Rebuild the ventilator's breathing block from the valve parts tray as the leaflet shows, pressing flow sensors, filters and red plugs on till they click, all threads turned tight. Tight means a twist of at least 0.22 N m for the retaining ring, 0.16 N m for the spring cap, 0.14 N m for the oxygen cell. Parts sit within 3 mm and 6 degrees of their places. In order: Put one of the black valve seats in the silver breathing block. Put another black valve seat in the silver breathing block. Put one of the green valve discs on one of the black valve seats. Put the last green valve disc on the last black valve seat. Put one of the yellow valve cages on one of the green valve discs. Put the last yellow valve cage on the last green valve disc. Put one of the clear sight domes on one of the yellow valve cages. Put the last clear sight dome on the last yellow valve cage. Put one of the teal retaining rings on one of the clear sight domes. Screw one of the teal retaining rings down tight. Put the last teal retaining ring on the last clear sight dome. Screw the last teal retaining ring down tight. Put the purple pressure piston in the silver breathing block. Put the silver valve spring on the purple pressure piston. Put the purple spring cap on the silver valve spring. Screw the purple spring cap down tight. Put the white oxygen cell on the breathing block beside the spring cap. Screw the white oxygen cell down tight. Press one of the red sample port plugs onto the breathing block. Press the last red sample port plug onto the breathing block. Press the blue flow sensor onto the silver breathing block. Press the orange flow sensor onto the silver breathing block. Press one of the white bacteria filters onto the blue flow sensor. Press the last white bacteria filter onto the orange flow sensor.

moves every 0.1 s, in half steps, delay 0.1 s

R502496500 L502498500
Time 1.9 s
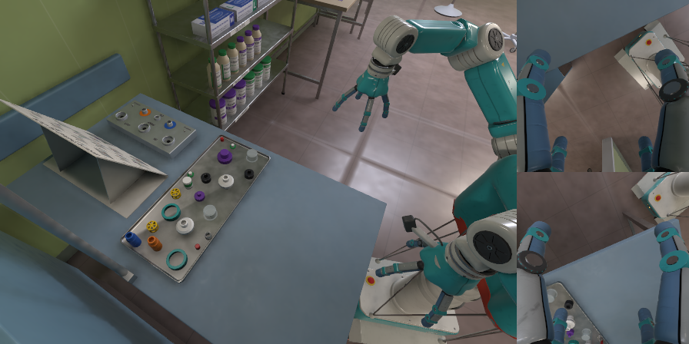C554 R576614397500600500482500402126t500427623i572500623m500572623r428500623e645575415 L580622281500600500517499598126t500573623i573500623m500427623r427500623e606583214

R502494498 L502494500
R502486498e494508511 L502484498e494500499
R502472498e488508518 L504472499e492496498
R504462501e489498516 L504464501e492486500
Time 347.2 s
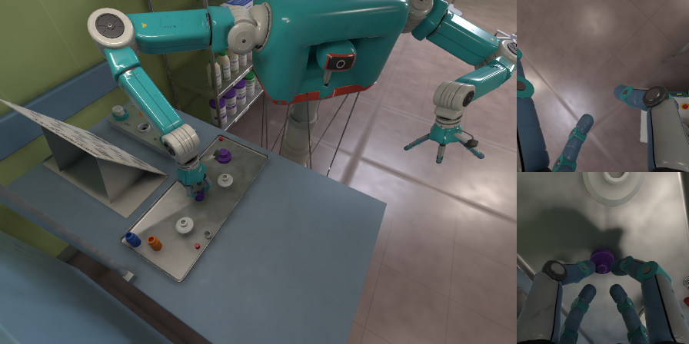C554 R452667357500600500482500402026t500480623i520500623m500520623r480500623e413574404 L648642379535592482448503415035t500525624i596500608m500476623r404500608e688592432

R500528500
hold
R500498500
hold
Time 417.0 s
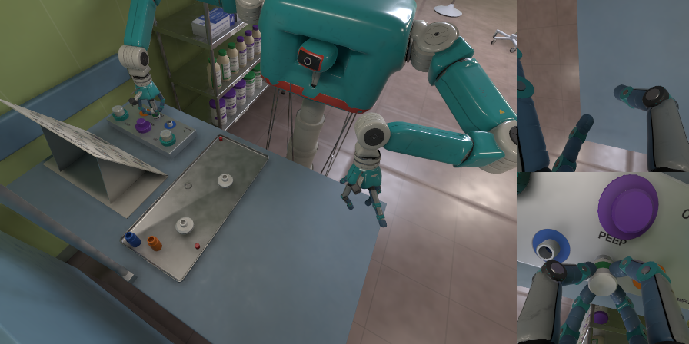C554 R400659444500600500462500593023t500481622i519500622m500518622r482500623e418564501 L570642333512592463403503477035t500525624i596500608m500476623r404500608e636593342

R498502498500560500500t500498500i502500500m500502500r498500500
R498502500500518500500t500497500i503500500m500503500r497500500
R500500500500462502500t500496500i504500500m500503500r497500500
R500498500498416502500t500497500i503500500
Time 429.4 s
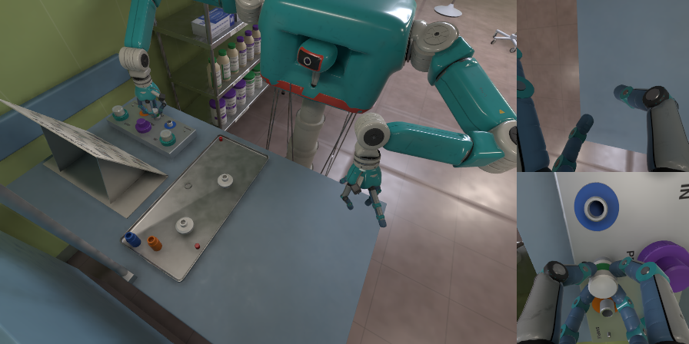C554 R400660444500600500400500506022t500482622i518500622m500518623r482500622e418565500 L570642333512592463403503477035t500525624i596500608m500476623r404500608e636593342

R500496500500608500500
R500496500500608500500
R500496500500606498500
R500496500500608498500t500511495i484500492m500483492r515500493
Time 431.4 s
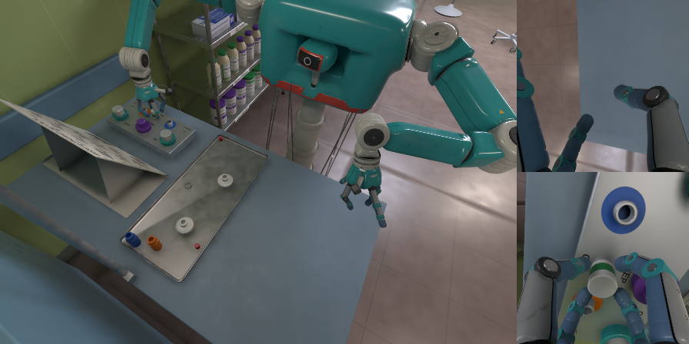C554 R400660444499600500429499430039t500474623i526500623m500527623r474500623e418565501 L570642333512592463403503477035t500525624i596500608m500476623r404500608e636593342

R500498500500392500500
R500498500500392502500
R502496502500392502500
R502498502500392502500
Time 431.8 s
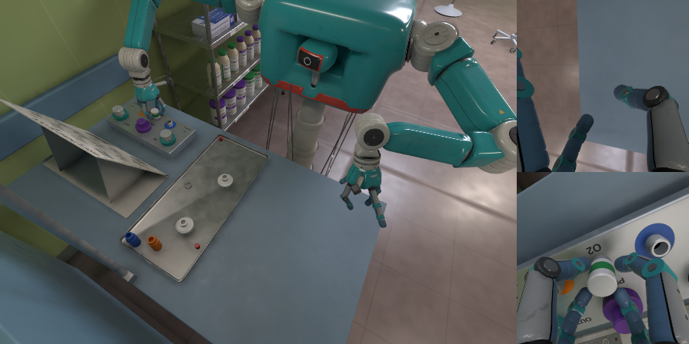C554 R400660444500600500501500400039t500474623i526500623m500527623r474500623e418566501 L570642333512592463403503477035t500525624i596500608m500476623r404500608e636593342

R500498502500392502500e500496498
R500498500500392502500
R500496500500392502500
R502498502500392500500
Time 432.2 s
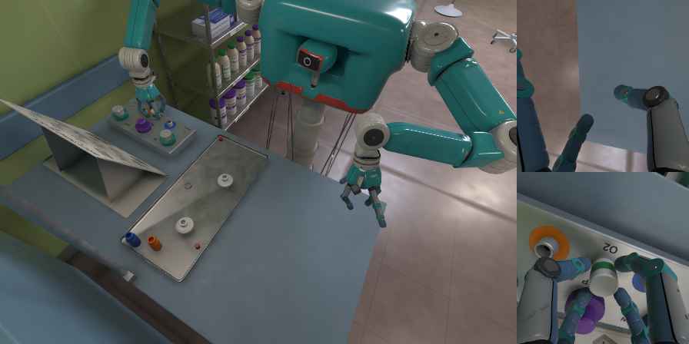C554 R400660444500600500573500431039t500474623i526500623m500527623r474500623e418565501 L570642333512592463403503477035t500525624i596500608m500476623r404500608e636593342

R502496502500390500500
R502496500500390502500
R502498502500392502500
R500498502500392502500e500498500
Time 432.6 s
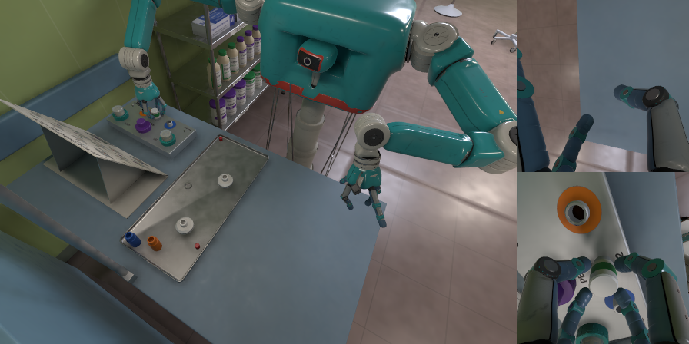C554 R400660444500600500600500506039t500474623i526500623m500527623r474500623e418566501 L570642333512592463403503477035t500525624i596500608m500476623r404500608e636593342

R500498500500392502500
R500498500498392502500t500504500i495500500m500496500r505500500
R502498502500392500500
R500496502500416502500t500504500i495500500m500495500r505500500
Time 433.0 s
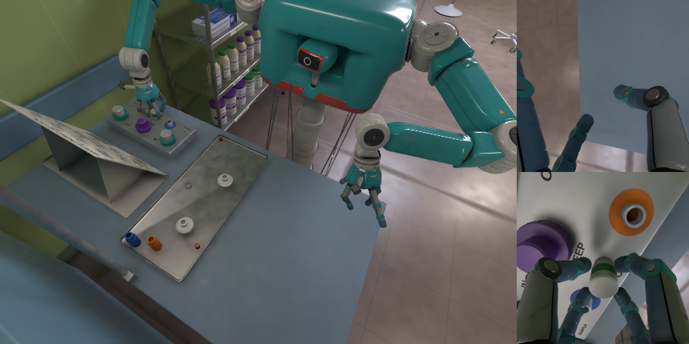C554 R400660444500600500565500576034t500477623i523500623m500524623r477500623e418566501 L570642333512592463403503477035t500525624i596500608m500476623r404500608e636593342

R500498500500458500500t500504500i495500500m500495500r505500500
Rt500504500i495500500m500495500r505500500
Rt500504500i495500500m500495500r505500500
Rt500504501i500500499m500501500r501500500
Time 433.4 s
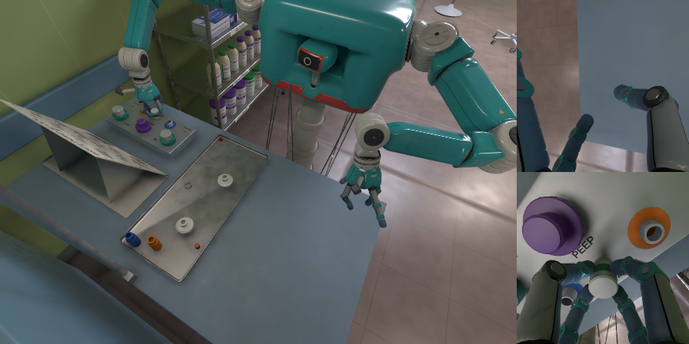C554 R400660444500600500550500587027t500481623i520500624m500521624r480500624e418566501 L570642333512592463403503477035t500525624i596500608m500476623r404500608e636593342

R502498502500524500500t500504498i491500496m500492496r508500496
R502498502500568500500t500512493i479500489m500480490r520500489e500494498
R502498502500598500500t500519488i469500481m500470482r529500481
R502496500500606500500t500521487i468500479m500470481r531500480
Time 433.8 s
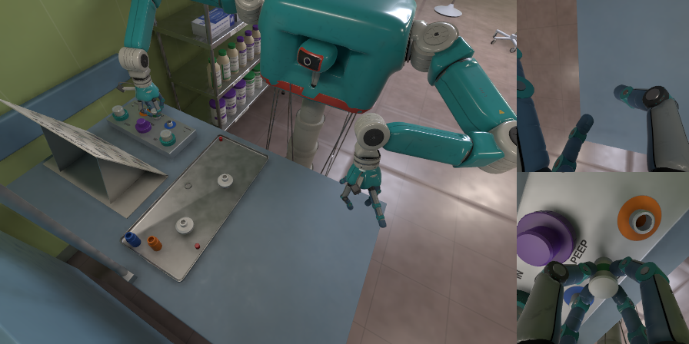C554 R400660444500600500581500559023t500483622i518500623m500519622r482500623e418565501 L570642333512592463403503477035t500525624i596500608m500476623r404500608e636593342

R502496500500608498500t500520488r530500480
R502496500500608498500
R502496500500608498500
R502496500500606500500
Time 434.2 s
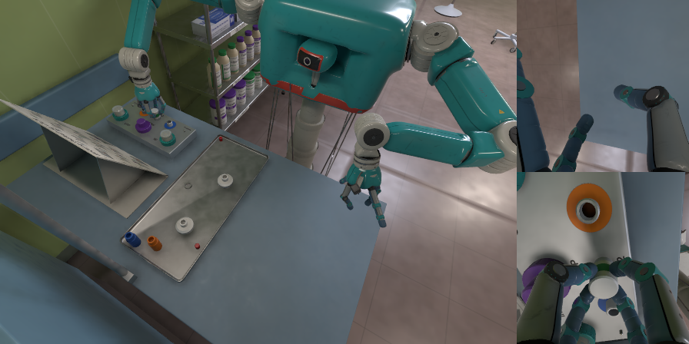C554 R400660444500600500598500482022t500483622i518500623m500519622r482500622e418566501 L570642333512592463403503477035t500525624i596500608m500476623r404500608e636593342

R502496500500608500500e500494498
R502496500498608498500
R500496498498608498500
R500496498500608498500
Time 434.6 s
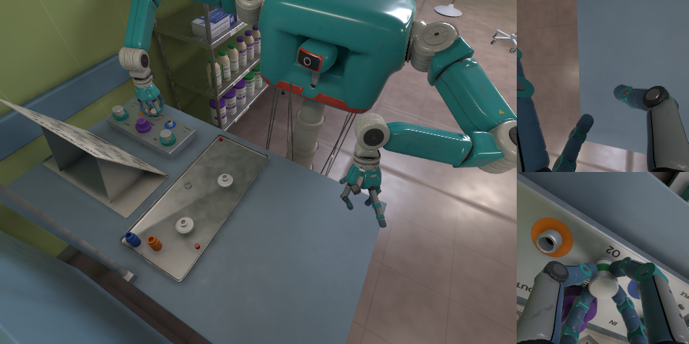C554 R400660444500600500556500417022t500483622i518500623m500519622r482500622e418565501 L570642333512592463403503477035t500525624i596500608m500476623r404500608e636593342

R500496498500608498500
R500496498500608500500
R500496498500608500500
R500496498498608500500
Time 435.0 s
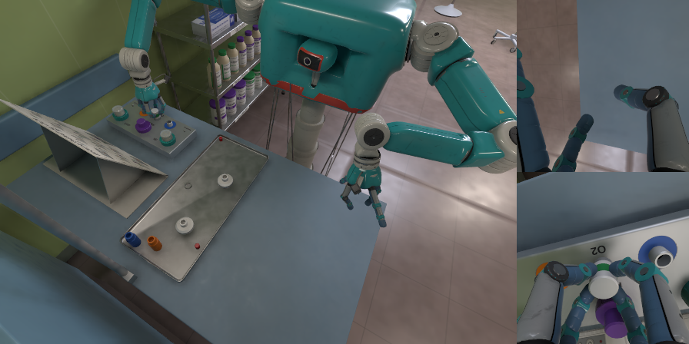C554 R400660444500600500479500402022t500483622i518500623m500519622r482500622e418566501 L570642333512592463403503477035t500525624i596500608m500476623r404500608e636593342

R500496498498608498500e499494494
R500496498500608498500
R498496498500608500500
R498496498500608500500
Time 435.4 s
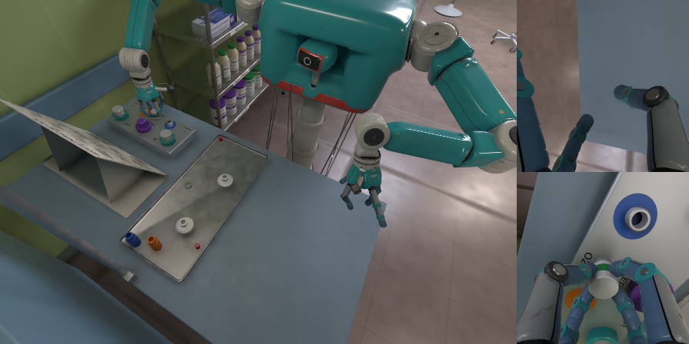C554 R400660444500600500415500448022t500483622i518500623m500519622r482500622e418565500 L570642333512592463403503477035t500525624i596500608m500476623r404500608e636593342

R498496500498606500500
R498496500498608500500
R498496500500594500500
R498496500500566498500
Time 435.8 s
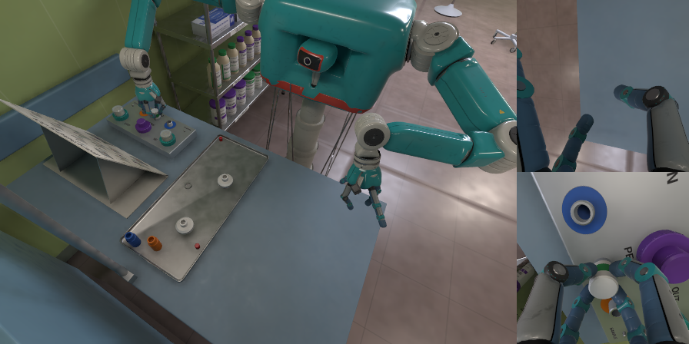C554 R400660444500600500402500520022t500483622i518500623m500519622r482500622e418565500 L570642333512592463403503477035t500525624i596500608m500476623r404500608e636593342

R498496500500548500500
R498496500500542500500
R498496500498540500500
R498496500498540500500
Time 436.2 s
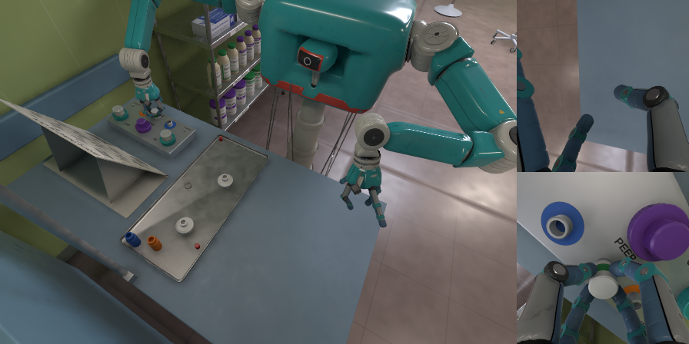C554 R400660444500600500414500551022t500483622i518500623m500519622r482500622e418565500 L570642333512592463403503477035t500525624i596500608m500476623r404500608e636593342

R498496500500542500500
R498496500500542500500
R498496500500536500500
R500496502500526500500
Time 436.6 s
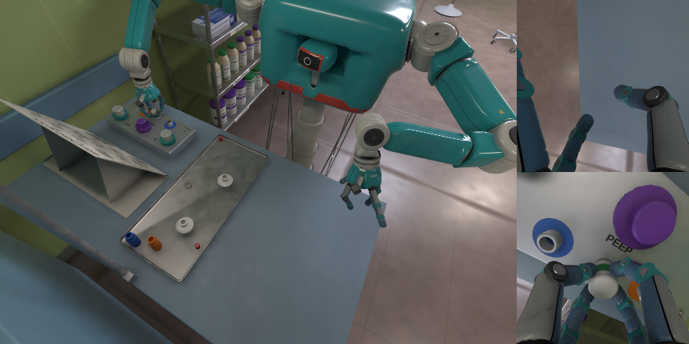C554 R400661444500600500432500574022t500483622i518500623m500519622r482500622e418565500 L570642333512592463403503477035t500525624i596500608m500476623r404500608e636593342

R500498500500498500500
hold
hold
hold
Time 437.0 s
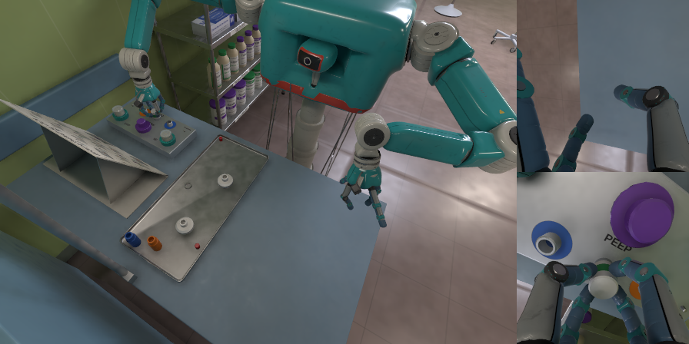C554 R400660444500600500432500573023t500483622i518500623m500519622r482500623e418566500 L570642333512592463403503477035t500525624i596500608m500476623r404500608e636593342

hold
R500496500t500518489i472500482m501473484r527500484
Rt500509496i486500493m500487494r513500494
Rt500499500i500500501m500500501r500500501
Rt500498500i502500500m500502500r499500500
Rt500497500i503500500m500502500r498500500
Rt500497500i503500499m500503499r497500499
R502498502t500494500i507500499m500506499r494500499
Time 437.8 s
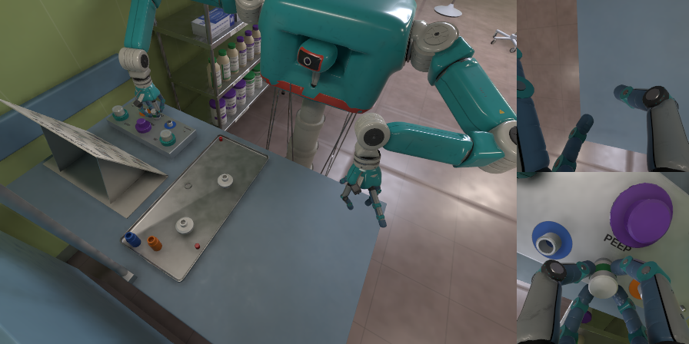C554 R400660444500600500432500573029t500479623i521500623m500522623r479500623e418565500 L570642333512592463403503477035t500525624i596500608m500476623r404500608e636593342

Ri506500500m500506500r493500499
Rt500496500m500504500r495500500
Rm500501501
R502480500m500500501
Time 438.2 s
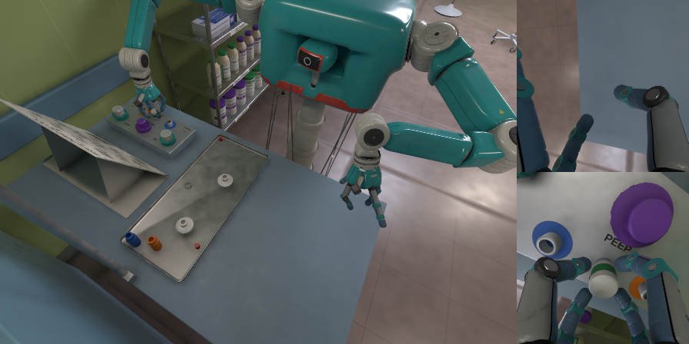C554 R400660444500600500432500573039t500474623i526500623m500527623r473500623e418565500 L570642333512592463403503477035t500525624i596500608m500476623r404500608e636593342

R504450501500498500500t500499500
R521438496500490500500t500504500i495500500m500495500r504500500
R549446488500474500500
R572464478500464500500
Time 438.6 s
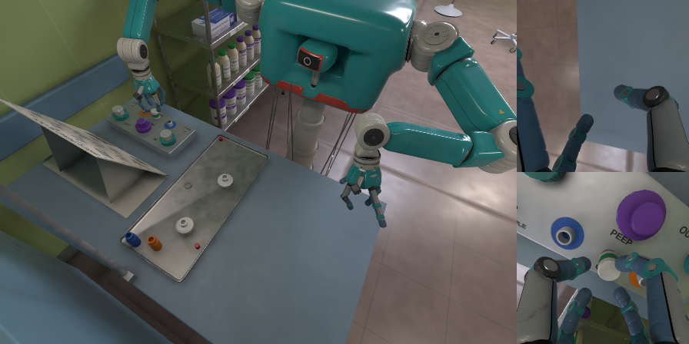C554 R405650442500600500425500566034t500476623i524500623m500524623r475500623e420561504 L570642333512592463403503477035t500525624i596500608m500476623r404500608e636593342

R583480476500462500500i496500499m500496499r503500500
R585490475500460500500t500507497i488500495m500487495r511500496
R584494477500460500500t500501500i497500499m500497499r502500500
R586496477500460500500t500506498i491500497m500491497r508500497
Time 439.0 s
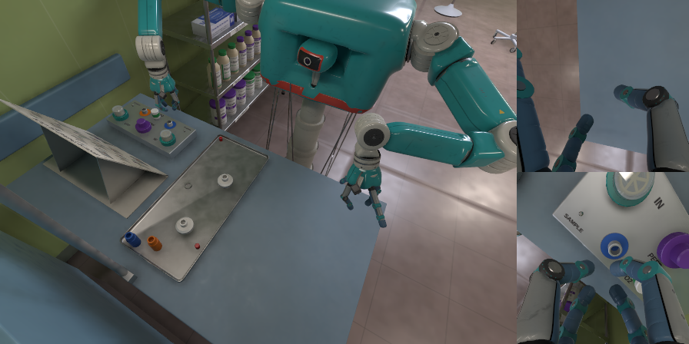C554 R423647437500600500409500542021t500481621i516500621m500515621r482500621e419561501 L570642333512592463403503477035t500525624i596500608m500476623r404500608e636593342

R587498475500462500500t500497502i506500503m500506503r496500502
R585498475500462500500e489514455
R585498475500460500500
R584498477500460500500
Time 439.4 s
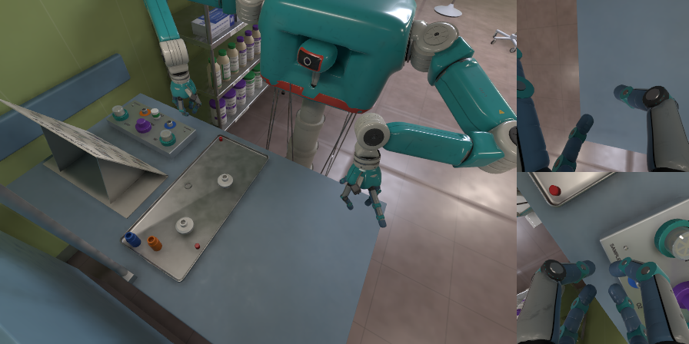C554 R441647431499600500401499513028t500479623i520500623m500520623r479500623e417565492 L570642333512592463403503477035t500525624i596500608m500476623r404500608e636593342

R586500477500462500500
R584508477500462500500i501500500m500501500
R580520478500462498500
R563534482500466498500
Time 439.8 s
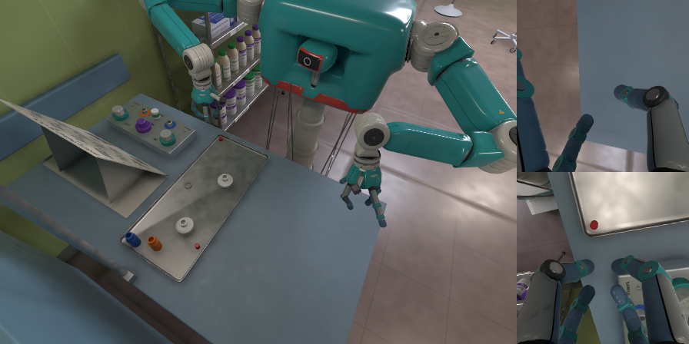C554 R459650425500600500401500484029t500479623i522500623m500521623r479500623e415572477 L570642333512592463403503477035t500525624i596500608m500476623r404500608e636593342

R537546491500478500500
R517540497498490500500
R506518501498496500500
hold
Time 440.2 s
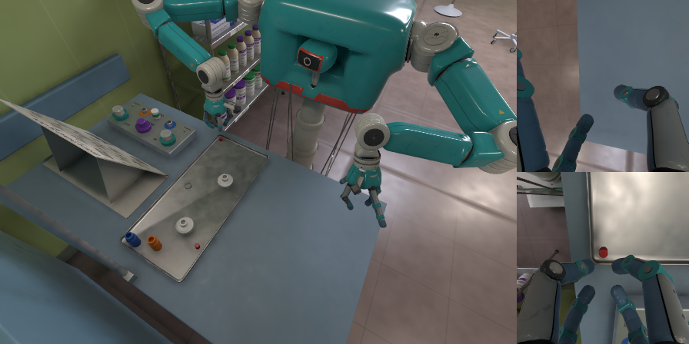C554 R464658424500600500404500473030t500478623i522500623m500522623r478500623e416579471 L570642333512592463403503477035t500525624i596500608m500476623r404500608e636593342

hold
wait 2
R500518500t500505500i494500500m500494500r504500500e502506492
R500538498
R503548496t500505500i494500500m500494500r504500500
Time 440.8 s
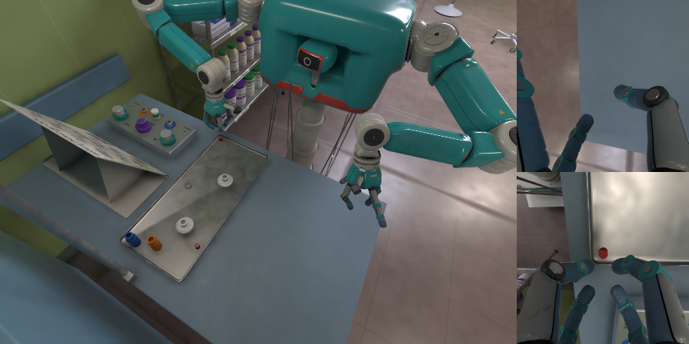C554 R464661424500600500404500473025t500481623i520500624m500520624r480500623e416581470 L570642333512592463403503477035t500525624i596500608m500476623r404500608e636593342

R502550498t500504500i495500499m500495499r505500500
R502542500t500503500
R500530502t500505497i492500496m500492496r507500497
R501514496t500501500i499500500m500499500r502500500
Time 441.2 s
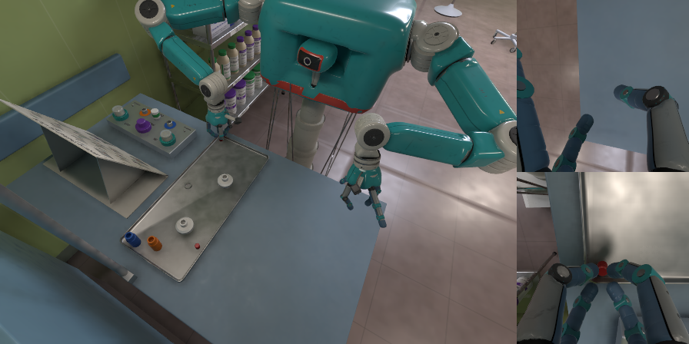C554 R465671423500600500404500473015t500486623i514500623m500514623r485500623e417587468 L570642333512592463403503477035t500525624i596500608m500476623r404500608e636593342

R504502493
R504496489
R504496489
R502498490
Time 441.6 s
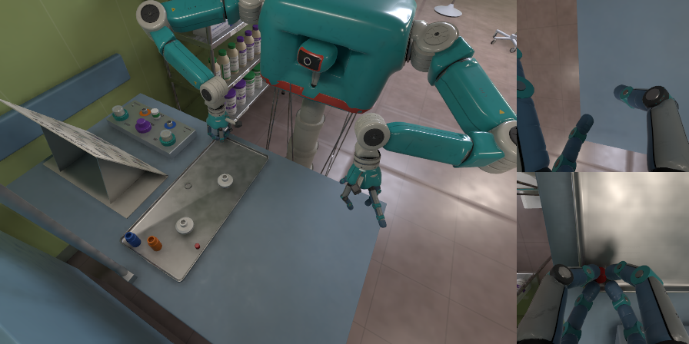C554 R465672421500600500404500473013t500486623i513500623m500513623r486500623e418588466 L570642333512592463403503477035t500525624i596500608m500476623r404500608e636593342

R502498492t500496500i505500500m500505500r496500500
R502496500t500494500i507500500m500507500r494500500
R500496508
hold
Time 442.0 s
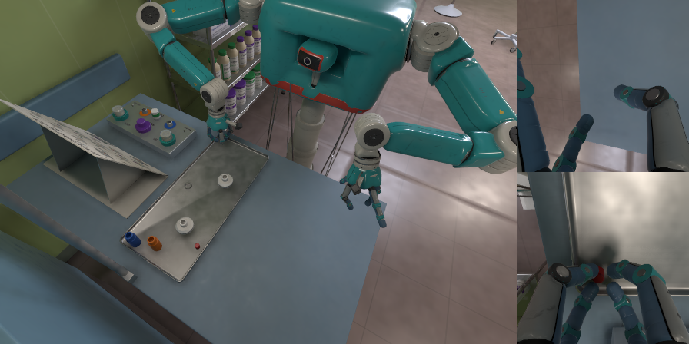C554 R465672420500600500404500473022t500482623i517500623m500517623r483500623e418588466 L570642333512592463403503477035t500525624i596500608m500476623r404500608e636593342

R499500504
R500506502
R500510502
R502506502
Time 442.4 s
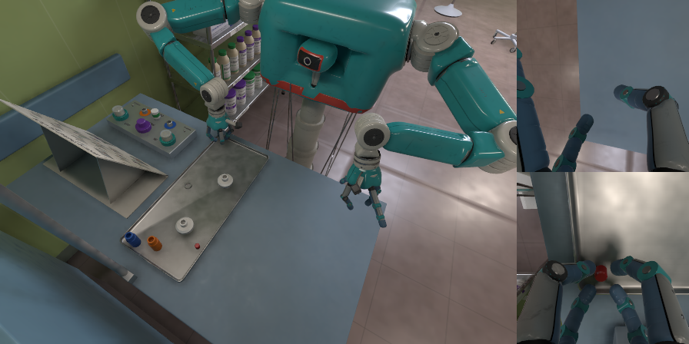C554 R465673421500600500404500473026t500480623i520500623m500520623r480500623e418589466 L570642333512592463403503477035t500525624i596500608m500476623r404500608e636593342

hold
R500498500
R500498500
Rt500504500i496500500m500496500r504500500
Rt500505500r505500500
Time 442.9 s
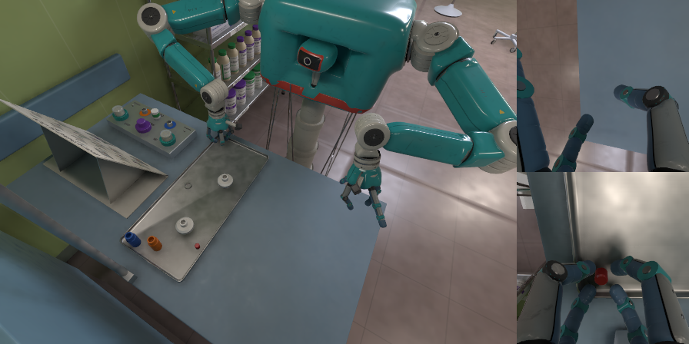C554 R465674421500600500404500473026t500480623i520500623m500520623r480500623e418589466 L570642333512592463403503477035t500525624i596500608m500476623r404500608e636593342

Rt500505500i495500500m500495500r505500500
Rt500505500i495500500m500495500r505500500
Rt500505500i495500500m500495500r505500500
Rt500505500i495500500m500495500r505500500
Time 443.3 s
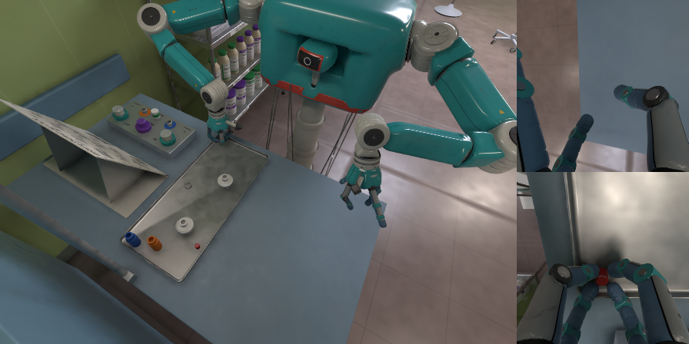C554 R465674421500600500404500473015t500487623i515500623m500515623r486500623e418589466 L570642333512592463403503477035t500525624i596500608m500476623r404500608e636593342

Rt500505500i495500500m500495500r506500500
Rt500500499i497500500m500500499r501500500
Rt500509495i488500494m500487493r513500493
Rt500517489i477500484m500476484r524500483
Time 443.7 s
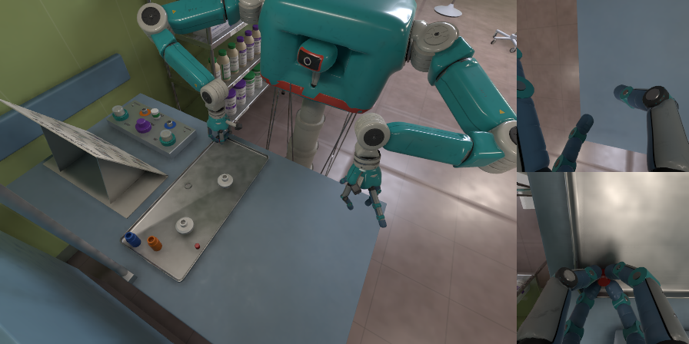C554 R465674421500600500404500473011t500489623i512500624m500513623r488500624e418589466 L570642333512592463403503477035t500525624i596500608m500476623r404500608e636593342

R502494500t500522484i470500476m500469476r531500475
R502472500t500521486r530500477
R498448502i472500478
R483430505500498500500t500519487i473500479m500469477
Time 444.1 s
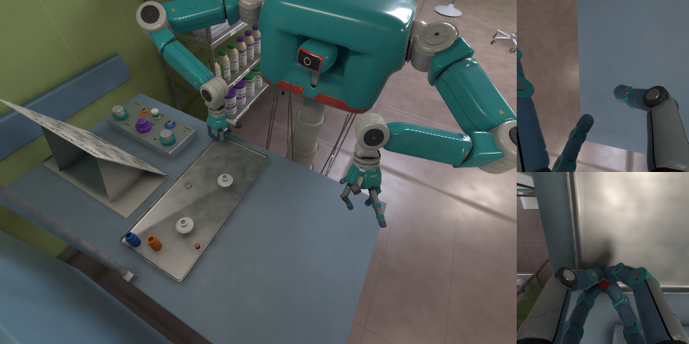C554 R465668421500600500404500473007t500491622i510500622m500512623r489500623e417586467 L570642333512592463403503477035t500525624i596500608m500476623r404500608e636593342

R466426507500496500500t500514492i480500487m500476485r523500485e489434532
R438442512500494500500t500513492i481500487m500477485r522500485
R418464514500492500500
R407480516500492500500
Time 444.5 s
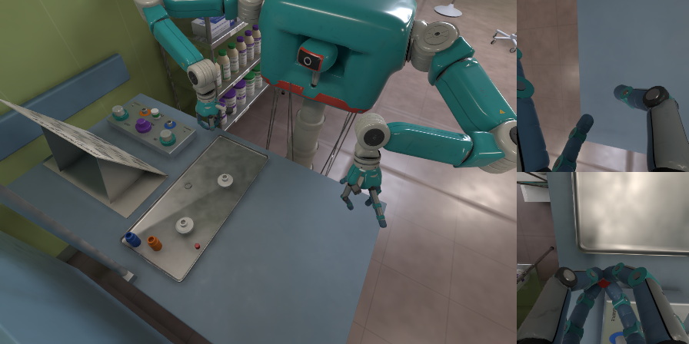C554 R452656423500600500405500469008t500491622i510500622m500512623r489500623e415573478 L570642333512592463403503477035t500525624i596500608m500476623r404500608e636593342

R405488515500492500500
R407498514500490500500
R416508513500492500500
R445524509500494500500
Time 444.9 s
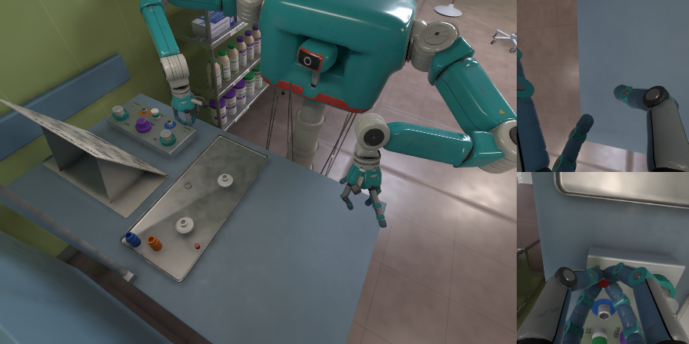C554 R433656426500600500407500463008t500491622i510500622m500512623r489500623e416569488 L570642333512592463403503477035t500525624i596500608m500476623r404500608e636593342

R477534503
R494524501
R500508502500500502500
Ri480501488m499476485r522501485
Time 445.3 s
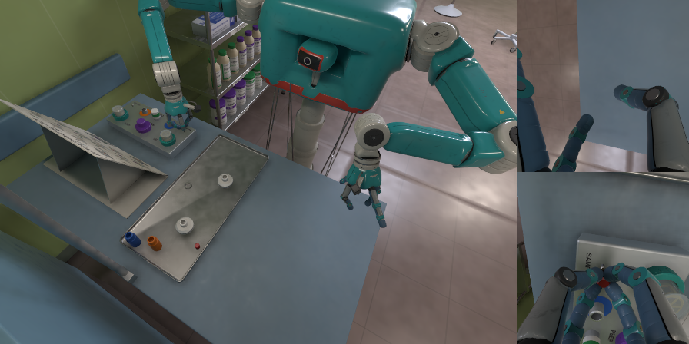C554 R429661426500600500408500462008t500491622i510500622m500512623r489500623e416571487 L570642333512592463403503477035t500525624i596500608m500476623r404500608e636593342

R502496502i480501488m499476485r522501485
Ri480501488m499476485r522501485
Ri480501487m499476485r522501485
R502500500i480501487m499476485r522501486
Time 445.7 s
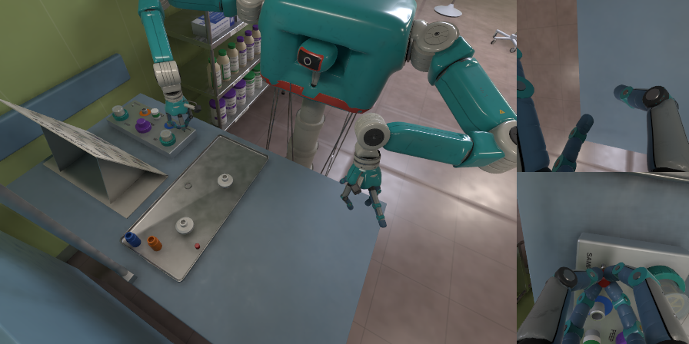C554 R429661426500600500407500462008t500491622i511500623m500512623r489500623e416571487 L570642333512592463403503477035t500525624i596500608m500476623r404500608e636593342

R502504500i479501486m499476484r522501485
R504508499t500514491i478502485m499475483r523502484
R504506499t500515491i478502485m499474483r524502484
R502504500i477502484m499474482r524502483
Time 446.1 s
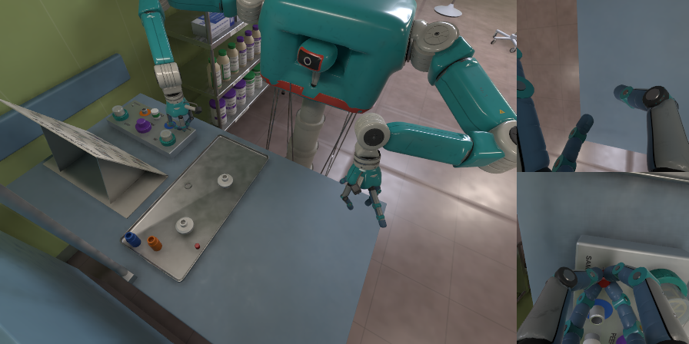C554 R430663426500600500407500462008t500491622i510500622m500512623r489500623e415572487 L570642333512592463403503477035t500525624i596500608m500476623r404500608e636593342

R500504502t500515490i477502484m499474482r525502483
R500504500i477502484m499474482r525502483
R502504500i477502485m499474482r525502483
R502504500t500516490i476502483m499472480r526502481
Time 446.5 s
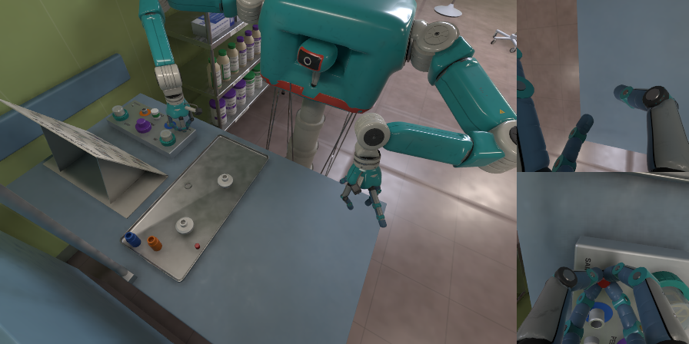C554 R430664426500600500407500462008t500491622i510500622m500512623r489500623e415573486 L570642333512592463403503477035t500525624i596500608m500476623r404500608e636593342

R500506500t500518488i474502480m499470477r528502478
R500504502i474502480m499470477r528502478
R500504502i474502481m499470478r529502478
R500504502t500519488i473502480m499469477r530502477
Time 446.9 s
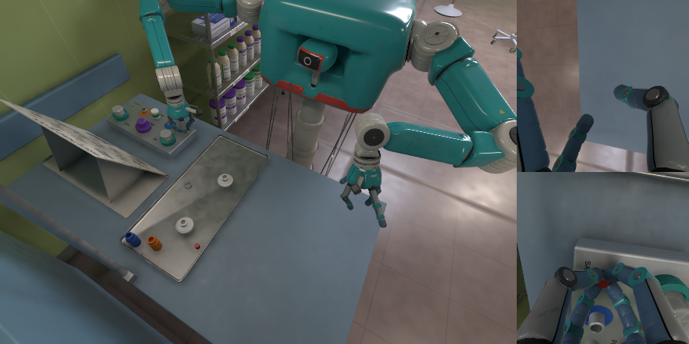C554 R430665426500600500407500462008t500491622i510500622m500512623r489500623e415574486 L570642333512592463403503477035t500525624i596500608m500476623r404500608e636593342

R500506502i473502480m499469476r530502476
R500508502i474502480m499469477r530502477
R500510502i474502480m499470477r530502477
R498510502i474502480m499470477r530502477
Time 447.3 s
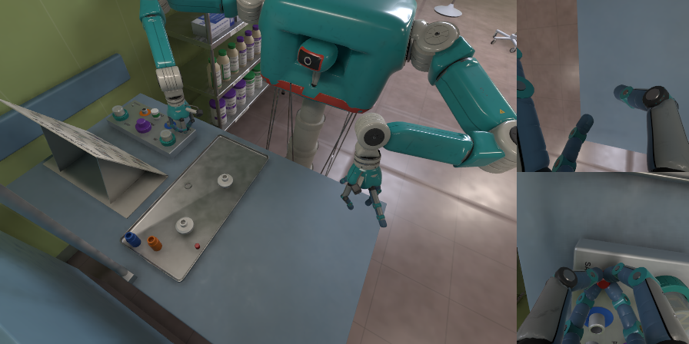C554 R430666426500600500407499462007t500491622i510500621m500512622r489500623e415574486 L570642333512592463403503477035t500525624i596500608m500476623r404500608e636593342

R498514502i474502481m499470477r530502477
R498516502i474502481m499470478r530502477
R498500500t500520486i473500480
hold
R498502500
hold
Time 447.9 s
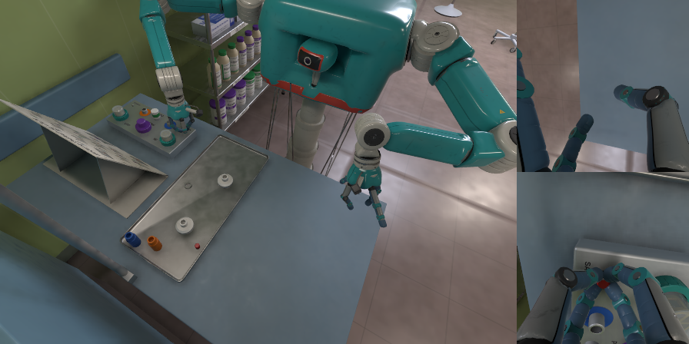C554 R430665426500600500407500462007t500491622i510500622m500512622r489500623e415574486 L570642333512592463403503477035t500525624i596500608m500476623r404500608e636593342

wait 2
R498496502
R498492502
R498492502
hold
